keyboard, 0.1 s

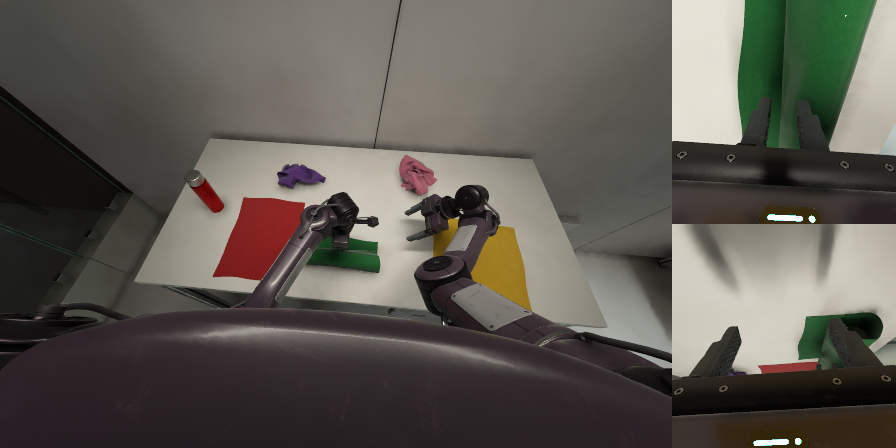R 249 680 386, -57 82 5, -9 0 -100, 90. L 17 695 323, 0 100 0, -9 0 -100, 26. Base. Head 5 60. Camera 1640, 0 87 50, 100 0 0

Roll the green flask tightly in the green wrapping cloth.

L> s2
